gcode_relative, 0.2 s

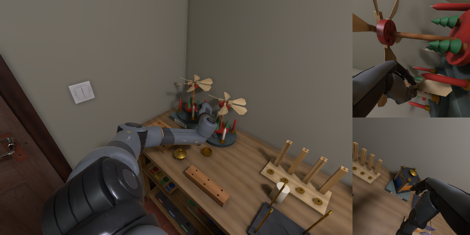R 550 -256 1149, 0 0 -100, 100 0 0, 96, tips 17 -13 122, 29 106 123, 6 107 125, -18 107 121. L 655 606 960, 12 83 -54, -84 -21 -50, 0, tips 16 -37 123, 24 -57 124, 6 -45 63, -14 -42 57. Base. Head 54 36. Camera 102 70 1471, 48 65 -59, 81 -59 0

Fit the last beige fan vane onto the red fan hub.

T2 G91 G1 X-21.2 Y6.5 Z1.5 A-4.2 B0.7 C1.5 S0.5
